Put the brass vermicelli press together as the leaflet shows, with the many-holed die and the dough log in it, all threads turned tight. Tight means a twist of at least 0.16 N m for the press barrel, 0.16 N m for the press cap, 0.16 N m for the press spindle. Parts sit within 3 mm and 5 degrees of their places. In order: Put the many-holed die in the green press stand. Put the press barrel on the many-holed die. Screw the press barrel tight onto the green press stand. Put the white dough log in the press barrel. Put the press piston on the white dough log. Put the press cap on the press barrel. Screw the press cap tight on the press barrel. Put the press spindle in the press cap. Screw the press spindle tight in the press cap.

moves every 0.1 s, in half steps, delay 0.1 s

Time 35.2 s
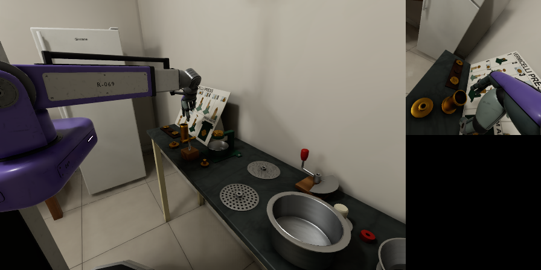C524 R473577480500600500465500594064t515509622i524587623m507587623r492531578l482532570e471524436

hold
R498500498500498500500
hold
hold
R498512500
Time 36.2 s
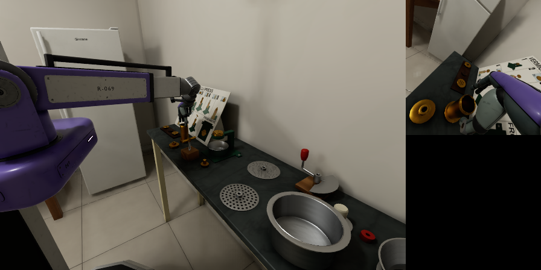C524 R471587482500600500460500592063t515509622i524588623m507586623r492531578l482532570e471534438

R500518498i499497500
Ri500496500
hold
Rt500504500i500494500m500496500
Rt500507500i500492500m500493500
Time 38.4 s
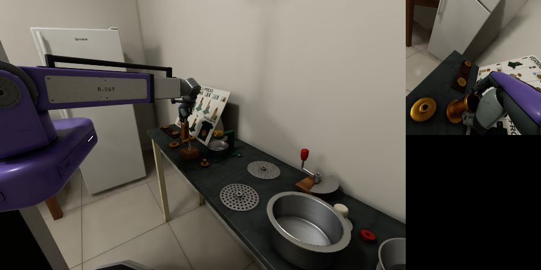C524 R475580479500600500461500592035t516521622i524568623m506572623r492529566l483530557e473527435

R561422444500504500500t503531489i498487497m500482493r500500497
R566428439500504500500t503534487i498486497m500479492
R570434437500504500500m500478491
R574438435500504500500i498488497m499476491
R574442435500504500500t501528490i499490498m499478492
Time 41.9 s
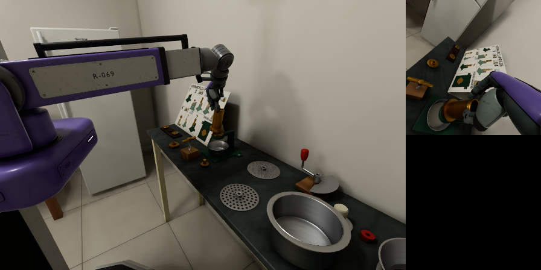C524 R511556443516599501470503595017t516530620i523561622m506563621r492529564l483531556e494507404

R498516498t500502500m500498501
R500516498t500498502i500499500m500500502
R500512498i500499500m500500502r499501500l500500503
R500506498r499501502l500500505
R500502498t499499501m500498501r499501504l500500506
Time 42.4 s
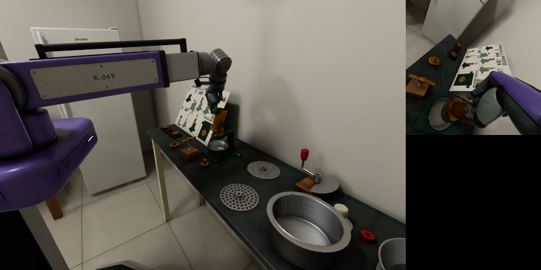C524 R511560443517599501470505595012t516532621i523558622m506560622r492529566l483531558e493509404

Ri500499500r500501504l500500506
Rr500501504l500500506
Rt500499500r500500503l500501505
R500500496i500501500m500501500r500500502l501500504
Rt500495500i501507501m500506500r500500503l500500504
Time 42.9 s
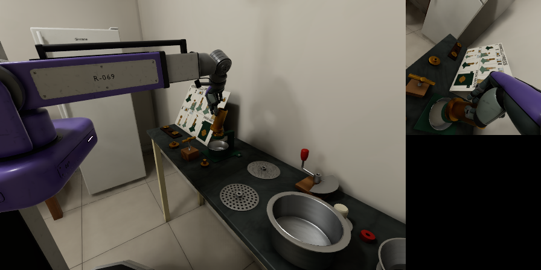C524 R511560443517599501470505595011t515531621i523557622m506559623r492530573l482531565e493510404

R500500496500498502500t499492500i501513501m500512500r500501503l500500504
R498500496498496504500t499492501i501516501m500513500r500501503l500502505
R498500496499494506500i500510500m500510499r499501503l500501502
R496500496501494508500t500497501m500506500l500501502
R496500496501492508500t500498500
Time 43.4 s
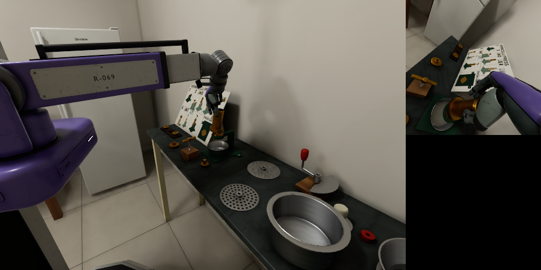C524 R511561443513599501466504594037t515522622i524573623m506575623r491531578l482532570e496510404

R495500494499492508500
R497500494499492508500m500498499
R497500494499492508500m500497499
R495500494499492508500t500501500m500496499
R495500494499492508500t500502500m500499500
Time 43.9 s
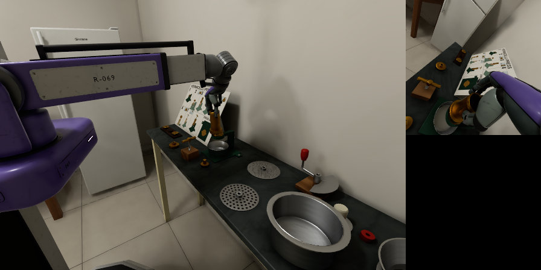C524 R509561442506600500459502591039t515520622i524573623m507576623r491531578l482532570e500511405

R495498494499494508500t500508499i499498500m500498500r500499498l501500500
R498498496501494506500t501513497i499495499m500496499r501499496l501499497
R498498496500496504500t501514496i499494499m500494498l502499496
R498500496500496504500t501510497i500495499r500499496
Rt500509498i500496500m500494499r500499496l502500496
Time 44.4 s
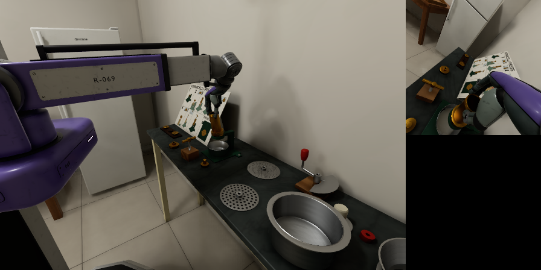C524 R509562441501600500455500589036t515523622i524571623m506576623r492530575l483531566e503512405

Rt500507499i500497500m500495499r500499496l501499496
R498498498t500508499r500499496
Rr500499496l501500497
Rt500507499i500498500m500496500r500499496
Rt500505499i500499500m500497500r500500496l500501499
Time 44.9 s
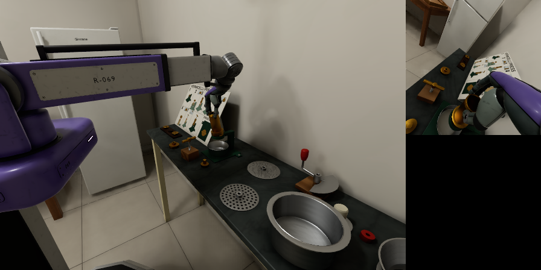C524 R508562442500600500455500589036t515522622i524571623m506576623r492529569l484531560e503512405

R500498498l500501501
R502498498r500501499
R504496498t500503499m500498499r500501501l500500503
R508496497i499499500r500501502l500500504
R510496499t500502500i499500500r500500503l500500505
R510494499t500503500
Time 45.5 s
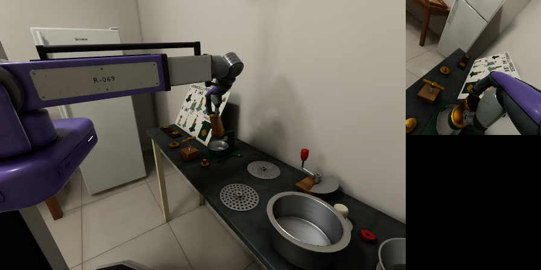C524 R510561442500600500455500589037t515522622i524572623m506577623r492530572l483531564e504512405

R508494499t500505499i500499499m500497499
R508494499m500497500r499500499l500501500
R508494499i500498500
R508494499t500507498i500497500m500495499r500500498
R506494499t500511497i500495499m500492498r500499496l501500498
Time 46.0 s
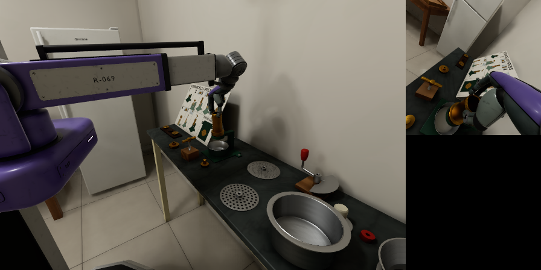C524 R512561442500600500455500589036t515523622i524571623m506577623r491530573l482531565e507511406

Rt500507499i500498500m500494499r500499496l501500497
R500496498t499505499m500496499r500499496
Rr500500497
Rt499504499i499500500m500497499
Rr500500499l501500501
Rt500503500r500500501l501500503
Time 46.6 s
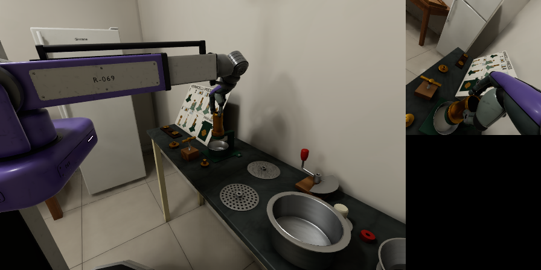C524 R513560442500600500454500589036t515523622i523571623m506577623r492529570l483531562e507511406

Rt500501500m500498500l500500501
Rt500501500i501500500m500499500r500500499l500500499
Rt500500499m500501500l500500499
Rt500499500i500501500m500501500r500500499
R502498500500504500500i500502500m500501500
R506502501500510500500t500498500m500502500
R508506503500514500500t500495500i500506500m500505500
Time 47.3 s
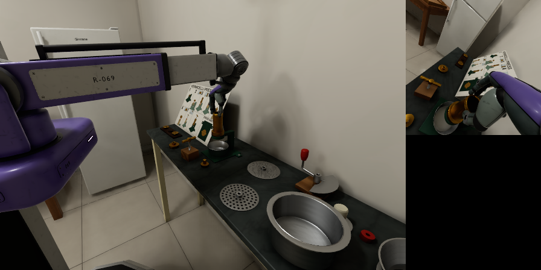C524 R513560442500600500456500590039t515521622i524573623m507578623r492529569l482531561e507511406

R506508503500510500500t500490500i500511500m500507500r500501503l500500504
R504508500500506500500t500492500i499511500m500505500r499502505l500500505
R500506498t500496500i500505500m500501500r499502505l500500504
R500504498r499501503l500501502
Ri500498500m500498500r500501503l500501502
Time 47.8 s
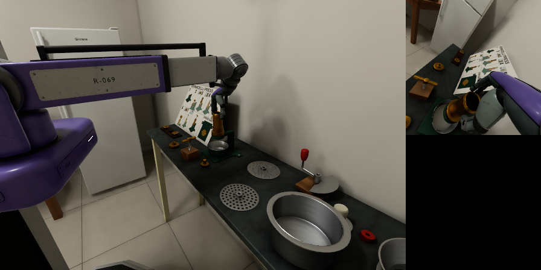C524 R515563443500600500462500593056t515513622i524583623m507584623r491531574l482531565e507513406

Rl500501502
R498498496t500502500m500498500r500500503l500501505
Rt500505500i500496500m500495500
Rt500509500i500493500m500492500
Rt500510500i500490500m500489500
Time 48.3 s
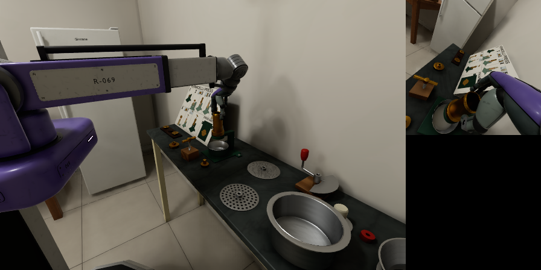C524 R515563443500600500462500593047t515517622i524579623m507578623r491531578l482532570e507513406

Ri500489500m500494500
Rt500493500i500495500
Rt500501498m500495498r500500499
Rt502517494i499491498m499488496r500499496l501499497
Rt503532489i498483496m499482493
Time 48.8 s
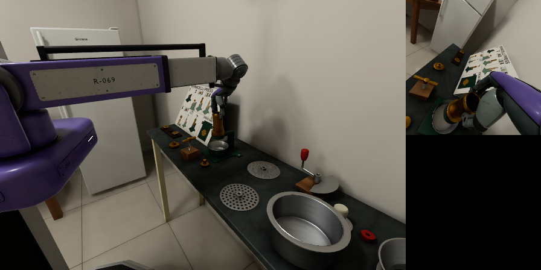C524 R515563443500600500462500593040t515518622i524572623m507572623r491531578l482532570e507513406

Rt503533488i498481495m499481493r500499496l502499496
Rt503534488i498478495m499479492r500499496l502500496
Rr500499496l502500496
Rt503534487r500499496l501499496
Rt503535486i497481495m501481493r500499496l501499496
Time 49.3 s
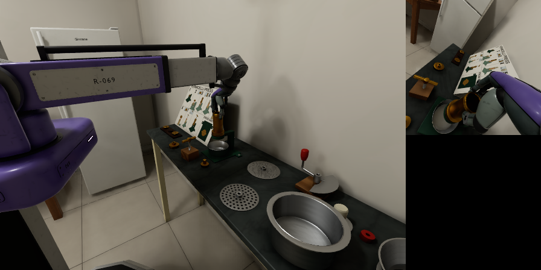C524 R515563443500600500462500593035t515519622i525570623m505569622r492530572l484531563e507513406

Rt503534487i497482495m501482493r500499496l500499496
Rt502532489i497483496m500483494r500499496
R500496498t502530490i497483496m499483494r500499496l500500498
R500492498t502528491i498484497m499484495r500500496l501501498
R498490498t502527492i498485497m500485495r500500496
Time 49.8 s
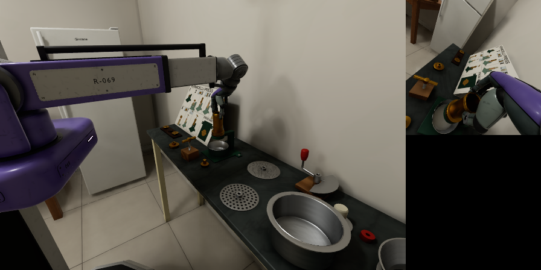C524 R515563443500600500462500593036t515520622i524570623m506570623r492528567l483530558e507513406

R498486496t502525492l500501499
Rt501523493i498487497m500487495r500500497
R500494496t501520494i498487497
Rr500501497
Rt501522494i498486497m500485495
Rt502526492i498484496m500483494
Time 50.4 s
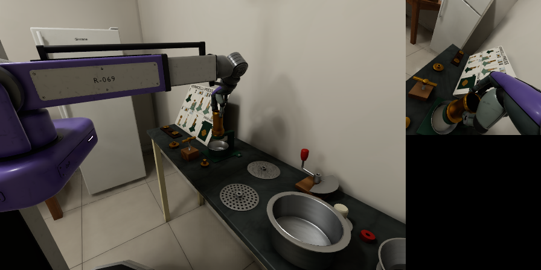C524 R515562444500600500462500593036t515520622i524571623m506571623r492529564l483531556e507512406

R499494494t503530490i498481496m500481493
R499488494
R499482494t503531489i497481495
R500472496t502530489i497481495
R500464496t502527491i497482496m500482493
R498462496t502525492i498485497m500484494
R498474498t503524493i498487497m500486495
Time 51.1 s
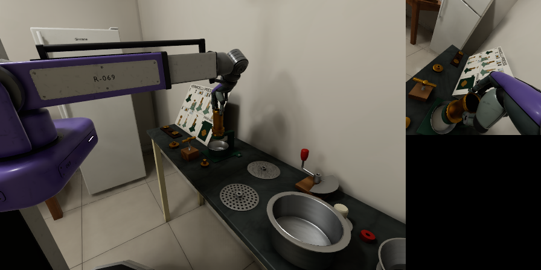C524 R515557443500600500462500593036t515519622i524570623m506570623r492529564l483531556e507507406

R500484498t503523493i498488497m500487495
Rt502522494i498489498m500488496
hold
R498496498t502526492i498487497m499486495
Rt502527492i498486497
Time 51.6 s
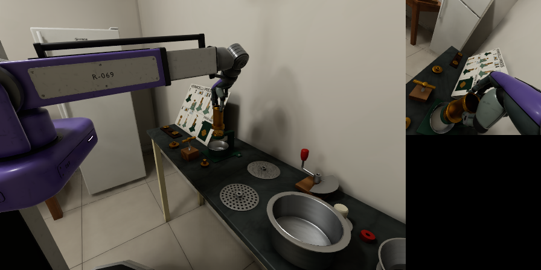C524 R515555443500600500462500593036t515519622i524570623m506570623r492529564l483531556e507506406

R498498498
R496502500t502529490i498485496m500485494
R496508500m500484494
R496512500t503530490
R498514500t503532489i497484497m500483494
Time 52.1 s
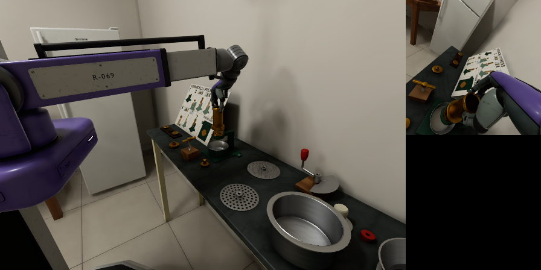C524 R515557444500600500462500593036t515519622i525570623m506570623r492529564l483531556e507508406

R498514498t503534488i497483496m500482493
R500512498500500498500
R500510498t503531489i497484496m500483493
R498506498t503529490i498485496m500484494
Rt502527491i498486497m500486495
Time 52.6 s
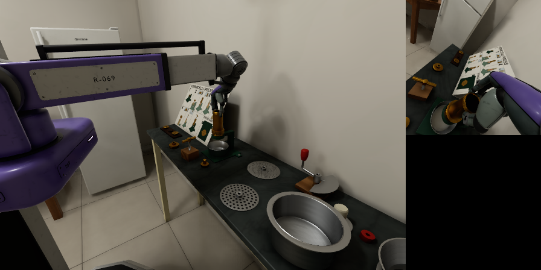C524 R515561444501600500462500593036t515519622i524570623m506570623r492529564l483531556e507511407

Ri498487497
hold
Rt503528491
R500500498500508500500t503529491i498486497
R500500498500546500500
R500500498500588500500
R502500496500612500500
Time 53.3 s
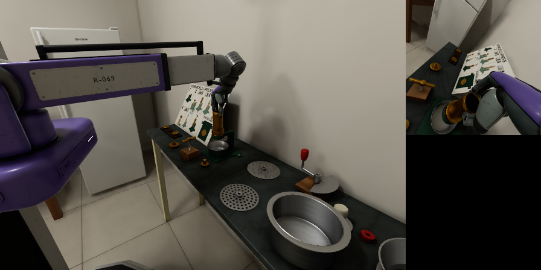C524 R515561444500600499493501600036t514519622i525569623m506570623r492529564l483531556e499511404

R502500496502616500500
R501500494502618498500
R501500494500616498500
R499500494500616498500
R499500494500616498500
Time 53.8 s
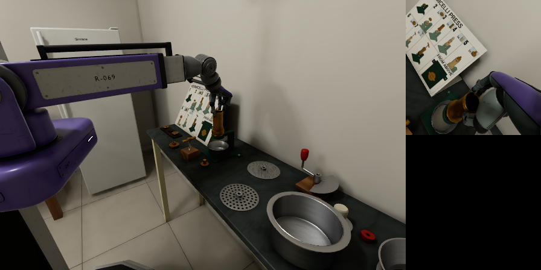C524 R515561444498600500582501557036t515520622i525570623m506570623r492529564l483531556e476511408

R499500494498618498500
R499500494498618498500
R499500494498616498500
R497500494498618498500t503527492
R497500494498618498500
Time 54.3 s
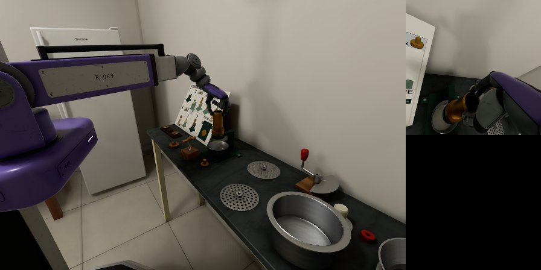C524 R515561443499600501590501457036t515520622i525570623m506570623r492529564l483531556e472511431

R497502494498616500500t502521494i498489498m499489496r500500499
R497502494498618502500t500507499i499496500m500496499r500500499
R497502494498608502500t499500500i500501500m500501500r499500500l499500500
R498500496496568502500t499500500r499500500l500500499
R498500496i500502500m500502500r500500499l501500500
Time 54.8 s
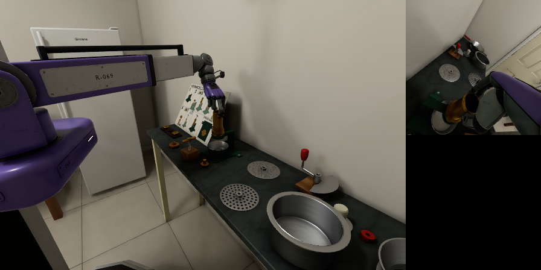C524 R515561443500600501525501403039t515517622i525571623m506571623r492529564l482531556e488511449

Rt501500500m500502500r501500500l501500500
R500500496500492500500t500498500i500503500m500504500
R500500498500456500500t500496500i500507500m500508500r500500503l500500502
R500498500500418500500t500495500i499507500m500508500r499499506l500500508
R498496500500400500500t500498500m500505500r499501509l500500511
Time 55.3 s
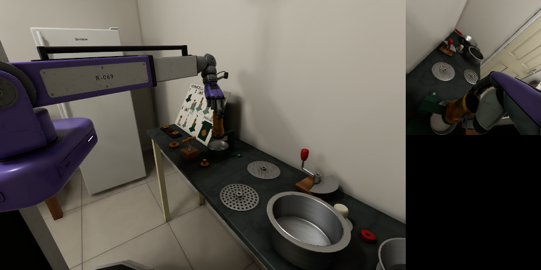C524 R515562442499600500548500412050t515513622i525578623m506579623r492529566l483531558e483512445

R496496500502394500500t500501500l500500506
R496498500502394498500r500501505l500500505
R498498500502394498500t500502500r500501503l500500504
R498498500502394498500r500501503l500500504
R500496498502394500500r500501502l500501502
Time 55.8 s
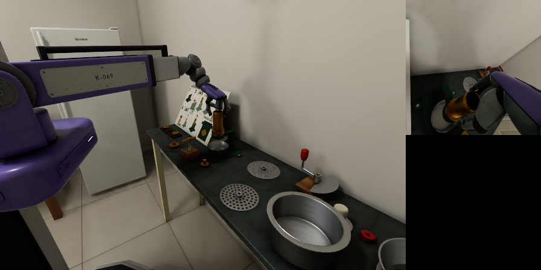C524 R515562443499600499598501478051t515514622i524580623m506580623r492530575l482531567e470512424

R500496498502394500500r499501502l500501502
R500496496504394500500l500501502
R500498496504394500500l500501502
R500498496504394500500l500501502
R502496498504394500500
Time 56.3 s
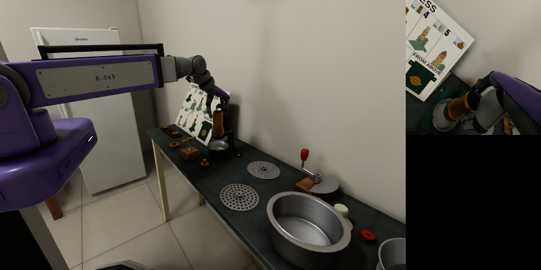C524 R514562443499600498574502567051t515514622i524580623m506580623r491531578l482532570e479512405

R502496498504394500500
R500496498502394502500
R500498498502394502500
R502496498502394502500
R502498498502394502500
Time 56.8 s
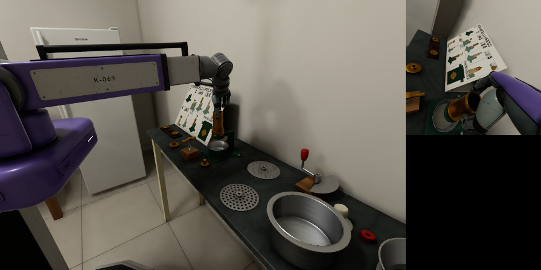C524 R514562443501600499489501599051t515514622i524580623m506580623r491532578l482532570e502512404

R500496498500394504500
R500496500500392504500t500501500i500501500m500497500
R500496500498392502500t500505500i500497500m500494500
R500498498498400502500t500508500i500494500m500491500
R500496498498438502500t500511500i500491500m500494500
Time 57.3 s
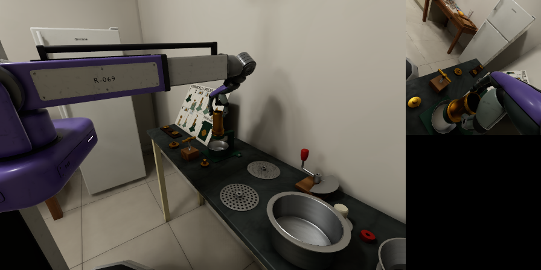C524 R515562443501600500412501548046t515517622i524579623m506576623r491532578l482532570e520512421

hold
R498496498500498500500t499501499i499495499m500495498
R498498498500508500500t500515495i498489498m500487496r501499496l501500498
R498498498500544500500t502529489i498482496m499480493l502499496
R500498498500582500500t503535486i498481495m499480492
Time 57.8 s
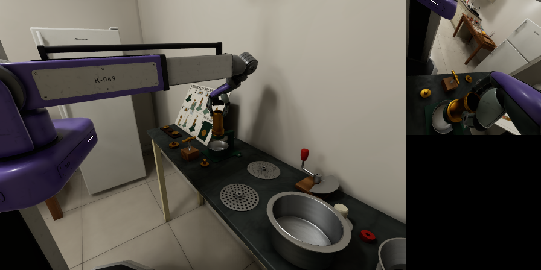C524 R515562443501600500410501543037t516520622i524571623m506572623r492531576l482532568e520512421

R500496496502602500500t503536486i498480496m499478492r500499496l502499496
R500496496502604500500t504535486i497479495r500499496l501499496
R500496496502606500500m500478492r500499496
R500498496500606498500t504534486i497480495r500499496l501499496
R500498496500606498500t504531488i497481496m500479493r500499496l501500496
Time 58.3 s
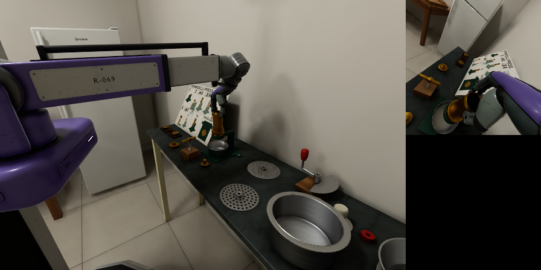C524 R515562443499600499472500596035t515521622i524571623m506573623r492530572l483530563e502512404

R500498496500606498500t504529490i498483496m500480493r500499496
R500498496500606498500t504526491i498484497m499482494r500499496
R497498494500606498500t503524492i498485497m499483494r500499496l500500498
R497498494500608498500t503522493i497486497m499483495r500500496
R498498496500606498500t502521494m500484495l500501499
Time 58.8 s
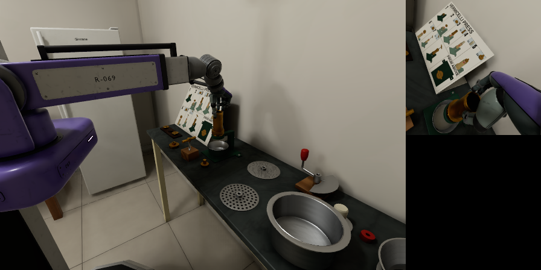C524 R515562443498600500569501572036t516522622i525572623m506573623r492528566l484530558e479512405

R498498496498604498500r500500497
R498498496498606498500t501522493i498484497m500483494
R498498496498606498500t502524492m500482494r500500497
R496498496498606498500t502528490i497482496m499481493
R496498496498608500500t502530489i497481496m499480493
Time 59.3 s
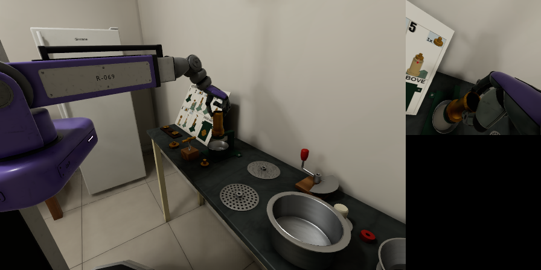C524 R515562443499600501599501486036t516521622i525572623m506572623r492528564l483531557e470512424

R498498496496606500500
R498496496496606500500
R496496496498606500500t501523493i497486497m500485495
R496498498498606502500t500508498i499496499m500495499r500500499l500500501
R498498498498600502500t500500499i500501500m500501500r500500501l501500500
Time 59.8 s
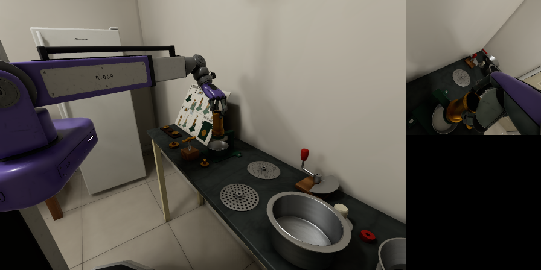C524 R515562443501600501554500416036t517520622i525571623m506572623r492528564l483531557e483512446

R498496498498562502500t499500500i500501500r499500500l501500500
Rt499500500i500501500m500501500r500500499l501500500
R498496498500504500500t500499500i500501500m500501500r500500499l499500500
R498498498500500500500t500498500i500503500m499503500l499500500
Rt500494500i499508500m500506500r500500503l500499504
